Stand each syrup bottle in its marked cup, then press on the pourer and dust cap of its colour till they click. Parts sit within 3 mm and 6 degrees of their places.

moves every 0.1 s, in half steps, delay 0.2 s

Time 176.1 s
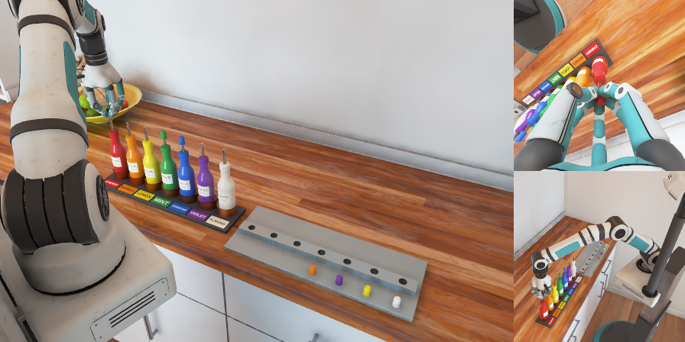C534 R391634522500600500546500589009t500488645i513496646m508511646r493510646l490497646e415537428

R500530498
R499530496
R501534496
R501534496t500516490i477508483m486481484r514481483l522507483
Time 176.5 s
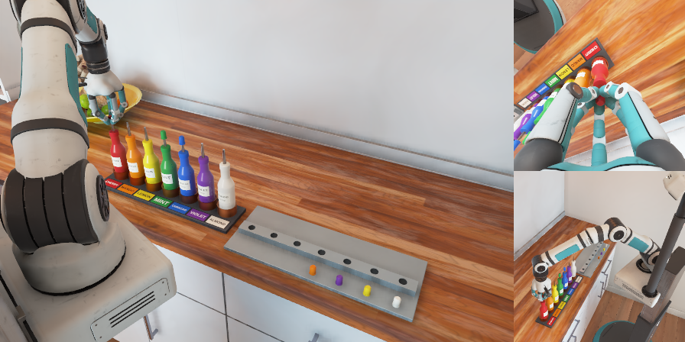C534 R391640522500600500546500589009t500488645i513496646m508511646r493510646l490497646e414539430

R502530498
R502518498
R503504495
R503490495
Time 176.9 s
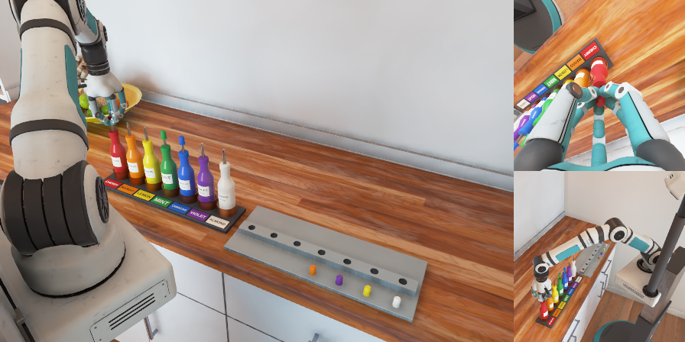C534 R391640522500600501546499589008t500488645i512495645m508511645r492509645l490497645e414540430

R503478495
R503474495
hold
R499490496
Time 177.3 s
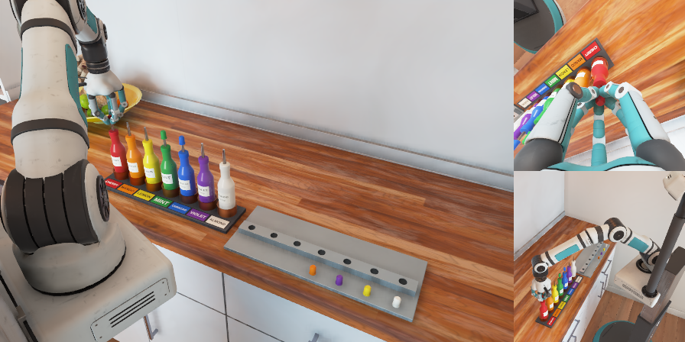C534 R391639522500600500546500589009t500488645i512495645m507511645r492509645l490497645e414539429

R500494498
hold
hold
hold
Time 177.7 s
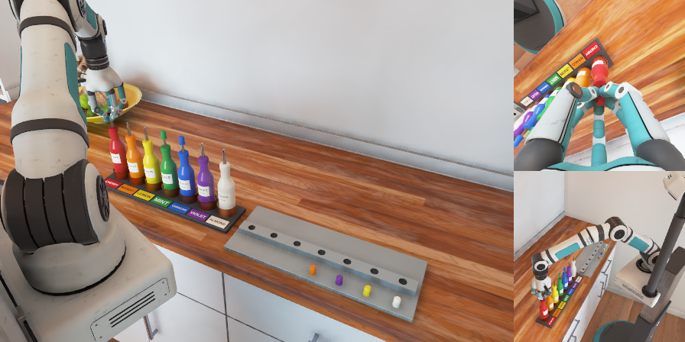C534 R392637522500600500546500589009t500488645i512495645m507511645r492509645l490496645e415538429

R499508496
R499518496t500512493i482506489m490485489r511486489l517506489
R499516496t500504498i494502497m496495497r504495497l506502497
Rt500499500i500500499m500501500r500500499l500500499
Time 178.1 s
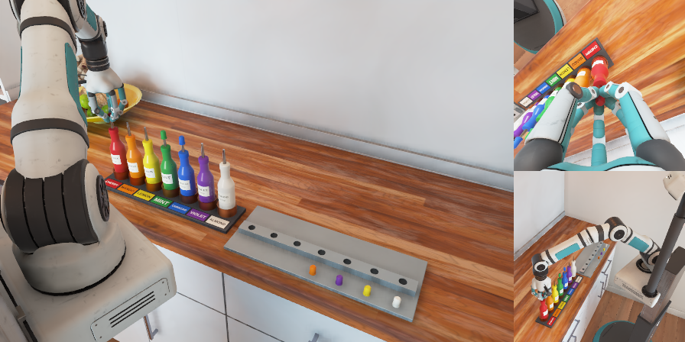C534 R392638522500600500546500589009t500488645i512495645m507511645r492509645l490496645e415538429

R501500496i501500500r500500499l500500499
Rm500500499r500500499l500500499
Rt500499500i500500499m500500499l499500500
Rt500497500i502499500m502502500r498502500l498499500
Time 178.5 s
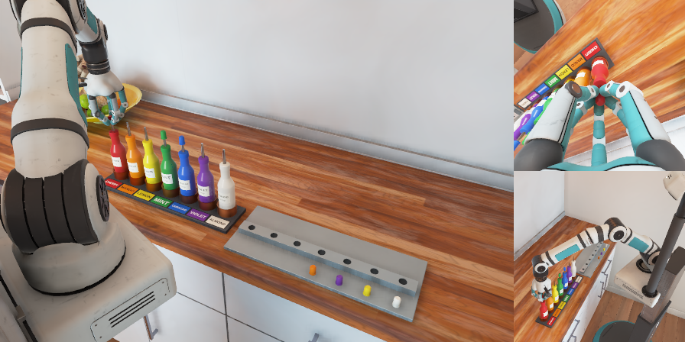C534 R392640522500600500546500589013t500486646i514495646m509513646r491511646l488496645e414539430

Rt500492500i507498500m505506500r495506500l491497500
R499490496t500491500i510497500m506507500r495508500l490497500
R499466496t500494501i507498501m504505501r496506501l492498501
R503442493i503499501
R510428488
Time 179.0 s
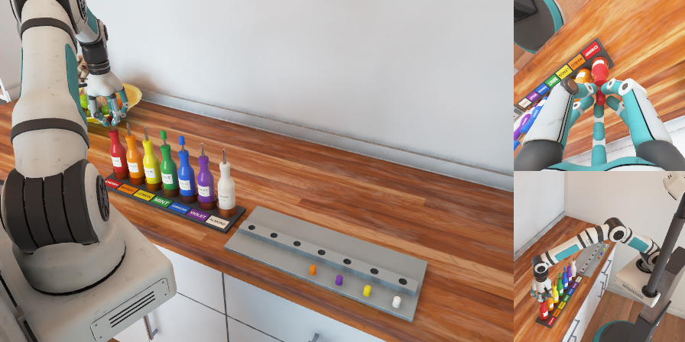C534 R392640522500600500546500589025t500479646i520493646m512517645r488515645l482494645e414539430

R525428478i499501500
R545450465
R564476452
R577498442
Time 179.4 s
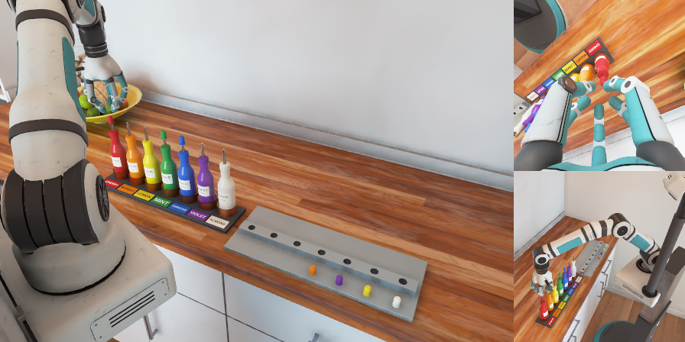C534 R394626520500600500546500589031t500477647i523492647m514520646r486518646l478493646e417532425

R584510437
R588514435
R588514435
R587514433
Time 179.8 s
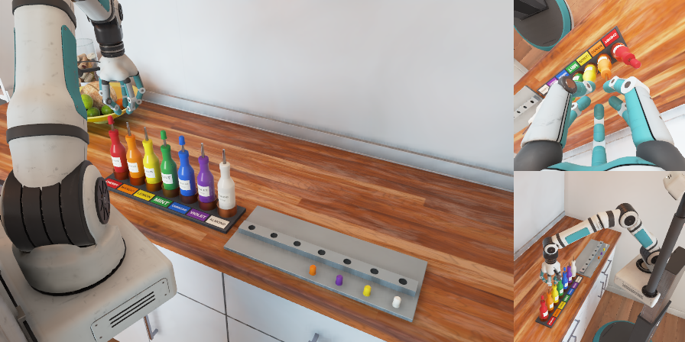C534 R410625509500600500546500589031t500476647i522493646m514520646r486518646l478493646e424522415

R587514433
R586514435
R586516435
R588518435
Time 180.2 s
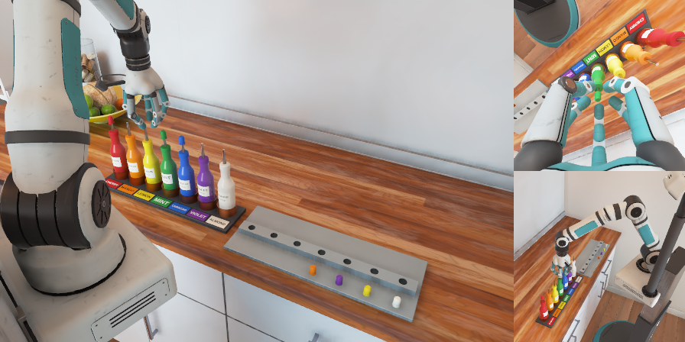C534 R429628494500600500546500589031t500476647i522493646m514520646r486518646l478493646e431514405

R586520435
R584524437
R584528437
R584530437
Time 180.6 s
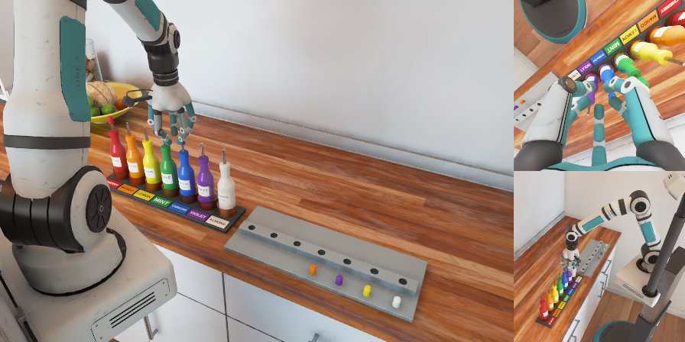C534 R448633480499600500546500589031t500476647i522493646m514520646r486518646l478493646e437511398

R584532437
R584534437
R584534437
R582534438
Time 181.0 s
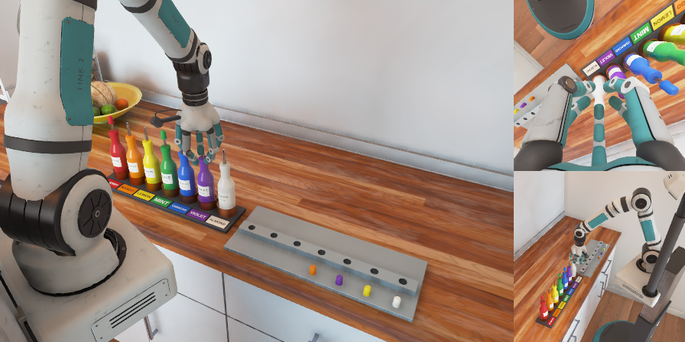C534 R467640467499600500546500589031t500477647i522493646m514520646r486518646l478493646e443510394

R580538438
R580540438
R580542440
R580542440
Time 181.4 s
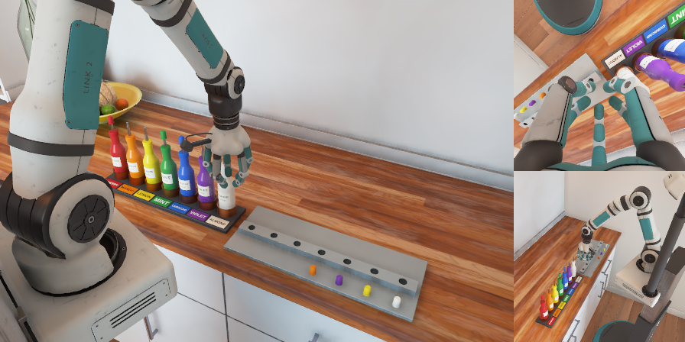C534 R485648454499600500546500589031t500477647i522493646m514520646r486518646l478493646e451511393

R582542440
R580540440
R580540440
R580542440
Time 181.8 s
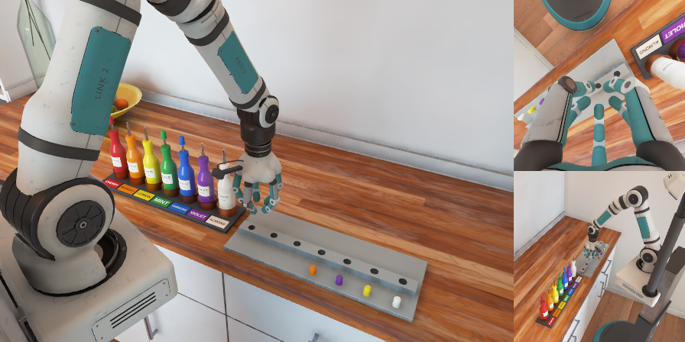C534 R503658440499600500546500589031t500477647i522493646m514520646r486518646l478493646e462514394

R580544440
R579546442
R571546447
R553544458
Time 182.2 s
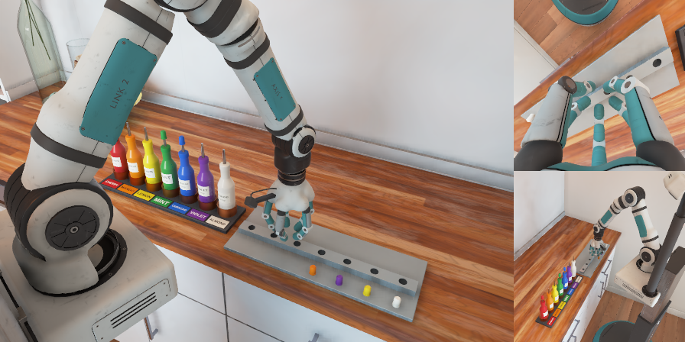C534 R523669426499600500546500589031t500477647i522493646m514520646r486518646l478493646e479523392

R534536473
R514518486
hold
hold
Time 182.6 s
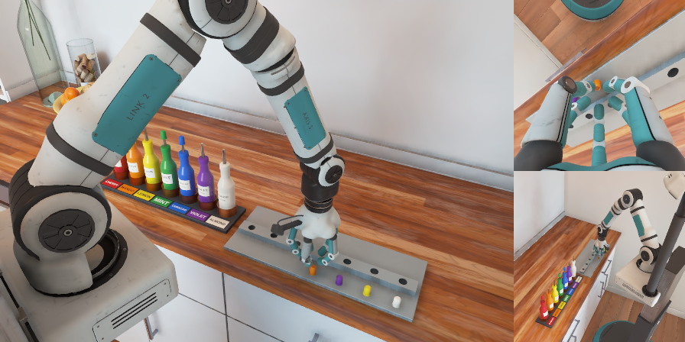C534 R533678418499600500546500589031t500477647i522493646m514520646r486518646l478493646e487529391

hold
R500514500
R500528500t500502499i499500500m499499500r501500500l501500500
R500534498t500506499i495501500m497496500r503497500l504501500
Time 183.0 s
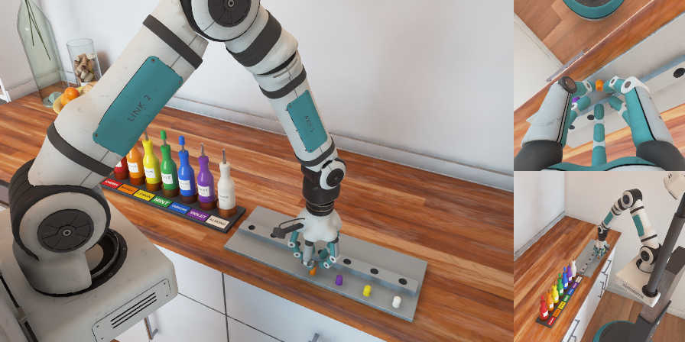C534 R533678418500600500546500589031t500477647i522493646m514520646r486518646l478493646e486529391

R500532498t500509500i492502500m495493500r505494500l507502500
R498526498t500511500i490503500m494491500r506491500l510503500
R498518498t500501500i497501499m498497499r502498499l503501499
Rt500507496i488504494m493490494r507491494l511504494
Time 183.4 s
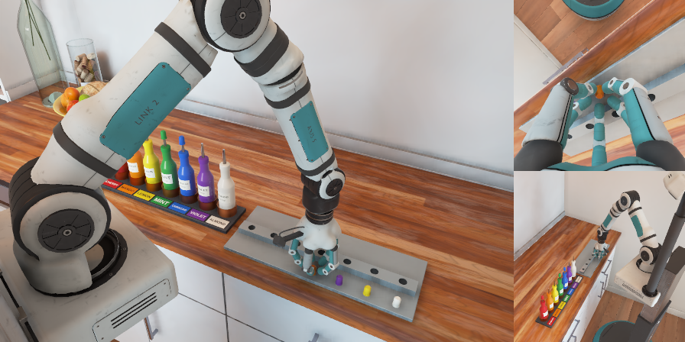C534 R533685418500600500546500589023t500482646i519494647m512517647r488516646l481494646e490533393

R500502498t500513491i481506487m488484487r511485488l518506488
Rt500517490i477508484m485480484r514481485l522507485
R500498498i479507485m486481485
R500494498
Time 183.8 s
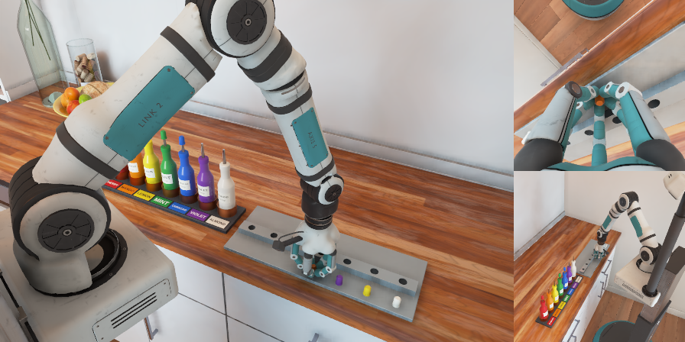C534 R533688418500600500546500589010t500487645i512496645m508511645r492511645l488496644e491535394

R498472500
R492448503l519508487
R474430514
R456424529
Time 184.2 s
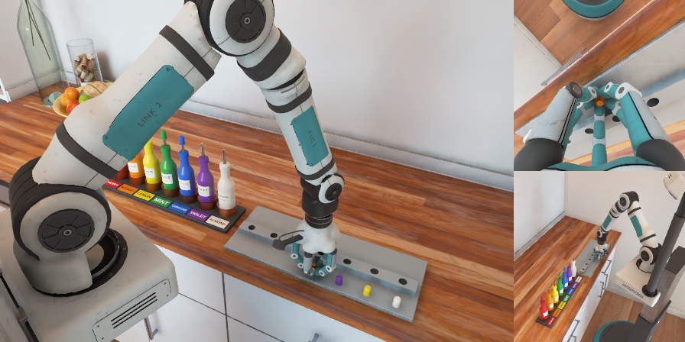C534 R533685418500600500546500589009t500488645i512496645m508511645r493510644l489495644e490533393

R440432543
R427446553
R420454558
R417454556
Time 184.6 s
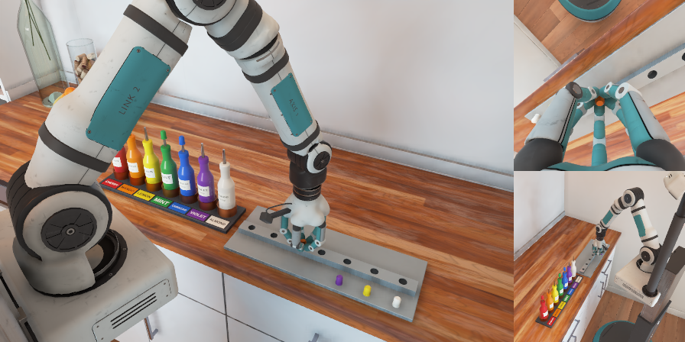C534 R525670425500600500546500589009t500488645i512496645m508511645r493510644l489496644e478523392

R419454556
R421454556
R421456556i478506485l519509486
R419456556
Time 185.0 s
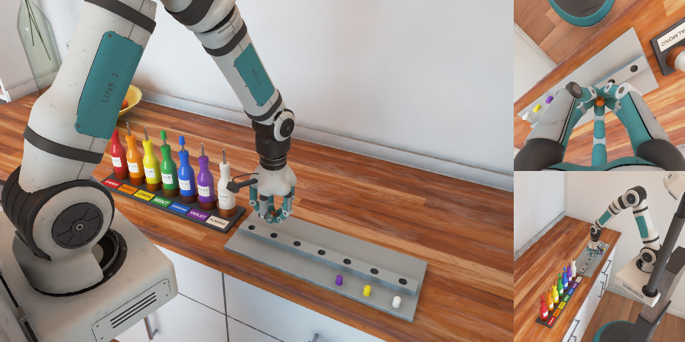C534 R507660438501600500546500589009t500488645i512496645m508511645r493510644l489496644e464516394

R420454558
R421454558
R421458556
R419460556
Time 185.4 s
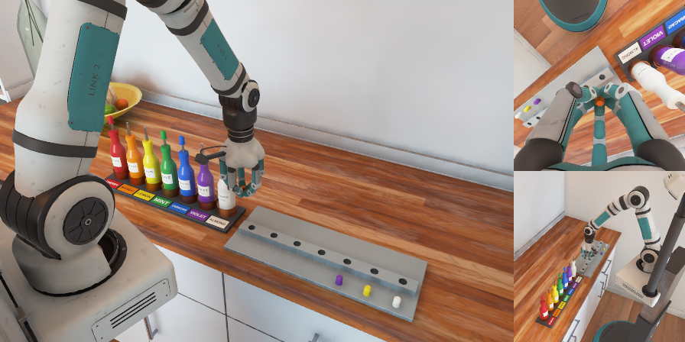C534 R489650451501600500546500589009t500488645i512496645m508511645r493510644l489496644e453512394

R418462558
R418466558
R418468560
R416468559
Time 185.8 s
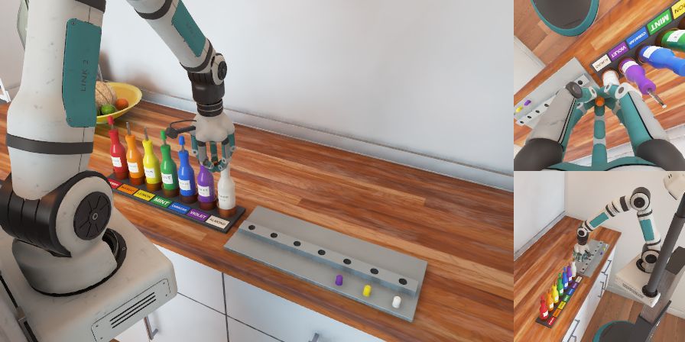C534 R471642465501600500546500589009t500488645i512496645m508511645r493510644l489496644e445510395

R416470559
R416470559
R416474561
R416480561
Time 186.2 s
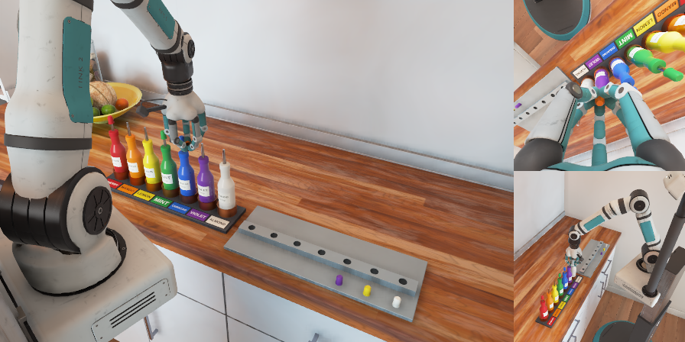C534 R453635479501600500546500589009t500488645i512496645m508511645r493510644l489496644e438511399

R414484561
R414486561
R414488559
R414490559
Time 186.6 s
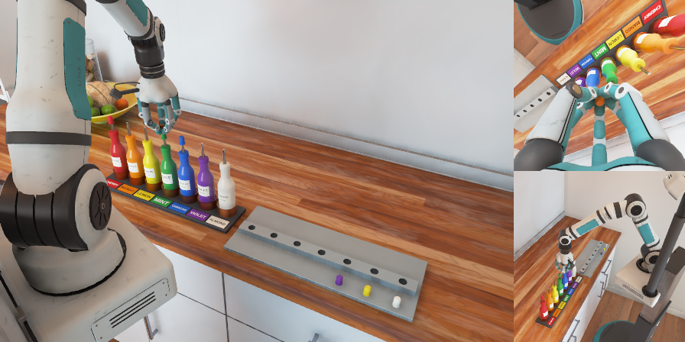C534 R434631493501600500546500589009t500488645i512496645m508511645r493510644l489496644e432515406

R418494558
R423502554
R441514541m486481484r511482486l519509486
R459524526
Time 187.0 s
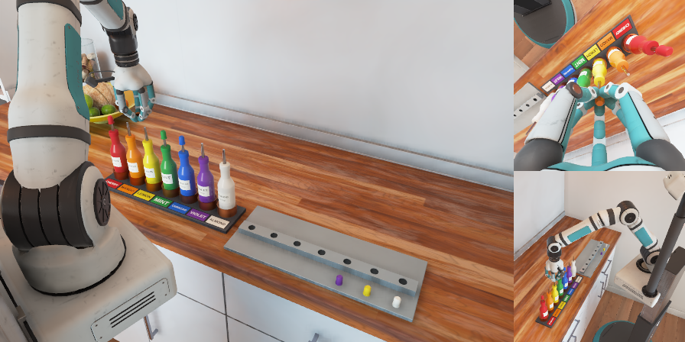C534 R415629507500600500546500589009t500488645i512496645m508511645r493510644l489496644e425522416

R481516511
hold
hold
hold
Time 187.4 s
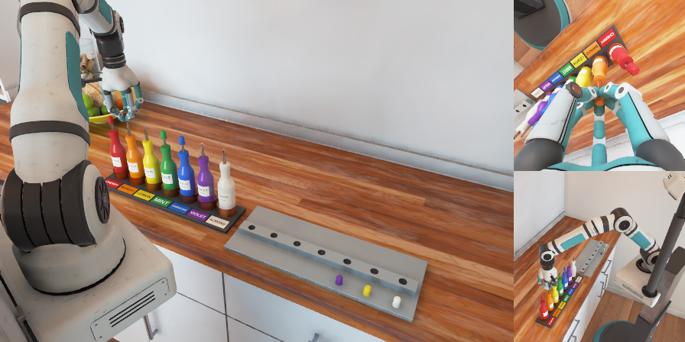C534 R406633515500600500546500589009t500488645i511496645m508511645r493510644l488496644e421529422

hold
hold
R499500496
R499500496
R499500496
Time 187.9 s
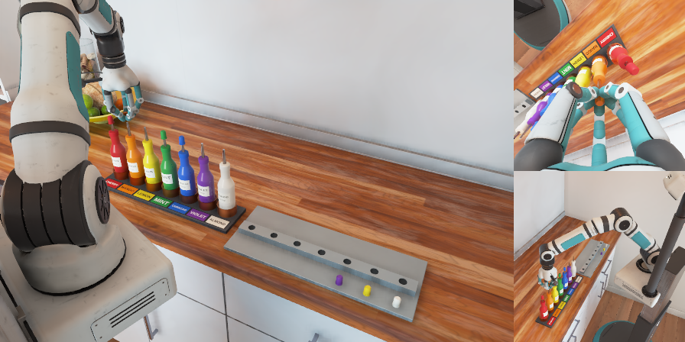C534 R406633515500600500546500589009t500488645i511496645m508511645r493510644l488496644e421528422

hold
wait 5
R501496496
hold
hold
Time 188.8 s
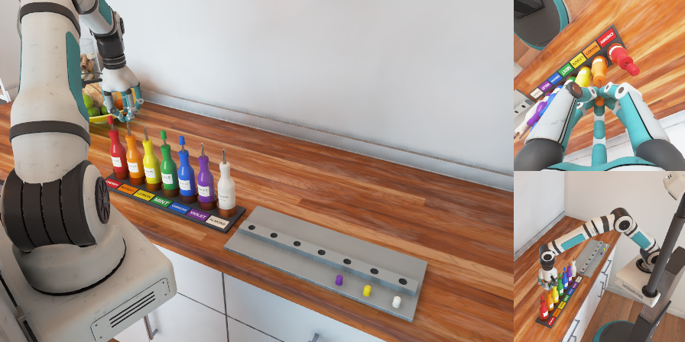C534 R406634515500600500546500589009t500488645i511496645m508511645r493510644l488496644e421529422

R499498496
hold
R499502496
R499506496
R499516496
R499524496
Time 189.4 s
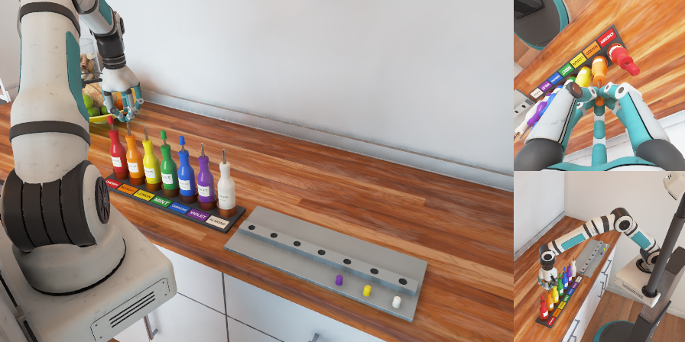C534 R406634514500600500546500589009t500488645i511496645m508511645r493510644l488496644e421528422

R499530496
R499530496
R499530496
R501536496i479507485r512483487l519510486
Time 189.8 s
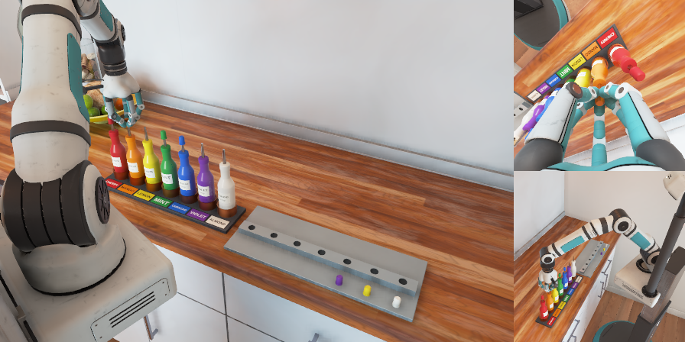C534 R406639514500600500546500589009t500488645i511496645m508511645r493510644l488496644e421530424

R501536496m486482485r513482486l520507486
R501530496
R501518496
R501504496
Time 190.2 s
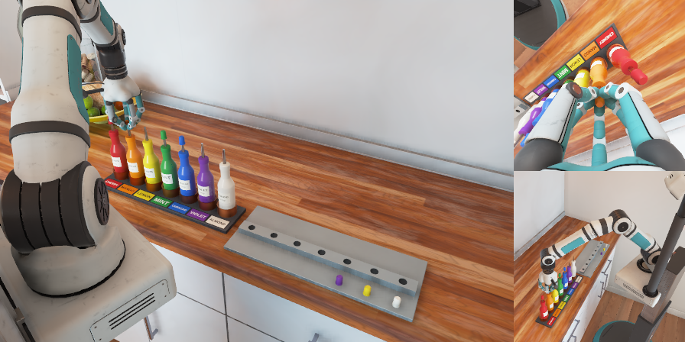C534 R406640515500600501546499589009t500488645i511496644m508510645r493510644l489496644e421531425

R503490495
R503480495
R501476496
R501482494
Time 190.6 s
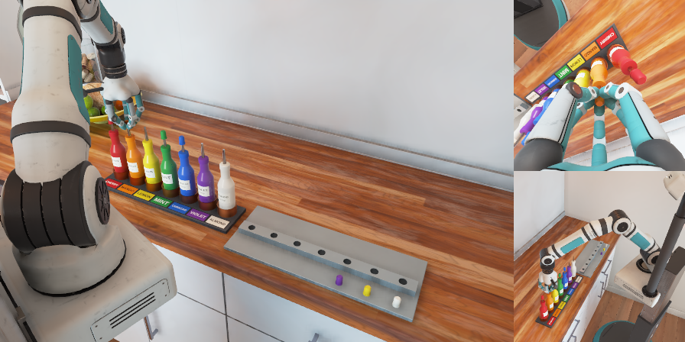C534 R405640515500600500546500589009t500488645i511496645m508511645r493510645l489496644e421531424

hold
hold
hold
R500508498
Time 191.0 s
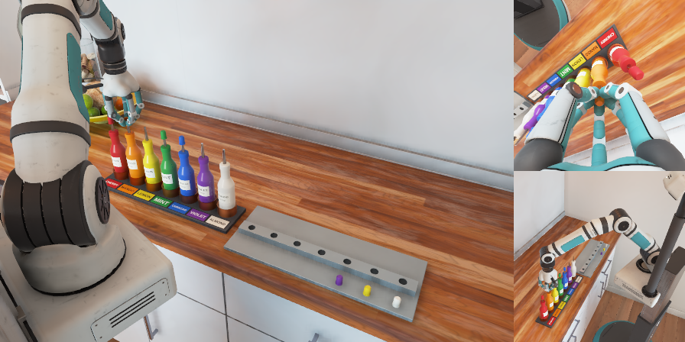C534 R406637514500600500546500589009t500488645i511497645m508511645r492510645l489495644e421529423

R499518496t500511493i484505489m490485489r510486489l516506489
R499514496t500504498i494502497m496495497r504495497l506502497
R499504496t500499500i501500500m500501500r500501500l499500500
hold
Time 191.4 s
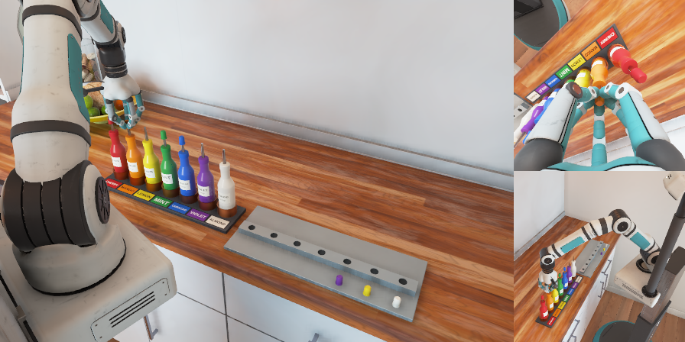C534 R406640514500600500546500589009t500488645i512496645m508511645r492510645l489495644e421530424

Rt500499500m500500499r500501500
Ri500500499m500500499r500500499l500500499
Rt500497500i502499500m502502500r498502500l497499500
Rt500492500i508497500m505506500r495506500l492498500
R501490496t500491500i509497501m505507501r494508501l490497501
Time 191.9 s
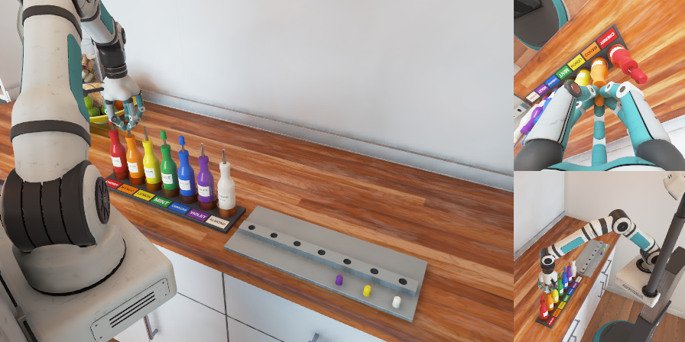C534 R406640514500600500546500589014t500485646i514496645m509512645r491512645l487495645e421531424

R501466496i507498501m504505501r496505501l493499501
R505442493t500498501l497500502
R512428488i501499501r500501501
R527432478t500500501l500500501
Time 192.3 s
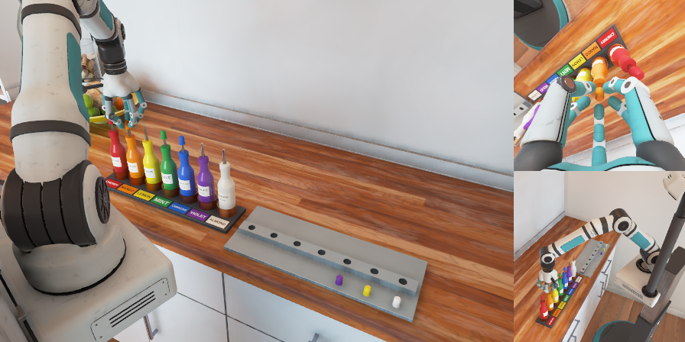C534 R406636514500600500546500589030t500477646i522493646m514519646r486519646l478493645e421529423

R547454463
R566480450
R578500440
R586512435
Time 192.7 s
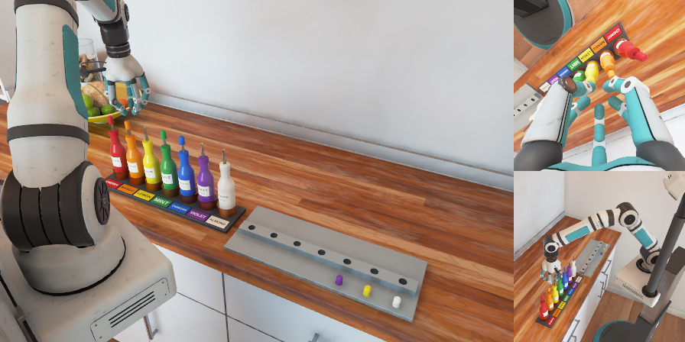C534 R414624509500600500546500589031t500477647i522492646m514519646r486519646l478493647e424522416

R588516435
R588516435
R586516435
R586516435
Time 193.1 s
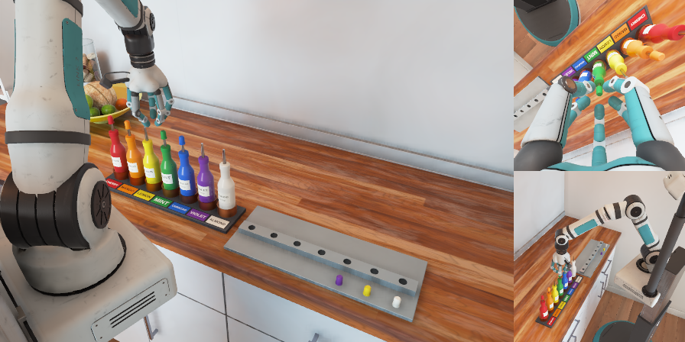C534 R432627495500600500546500589031t500477647i522492646m514519646r486519647l478493647e431515406

R586516435
R586520435
R586522437
R586524437
